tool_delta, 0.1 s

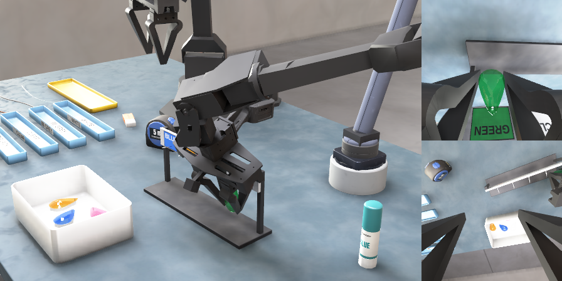R -95 239 950, -2 100 3, 42 3 -91, 66. L 27 431 796, 27 91 32, -65 -8 75, 28. Camera 1292, 0 38 92, 100 1 0

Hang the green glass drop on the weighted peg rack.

R500500500500500500500 L496500502500500500496
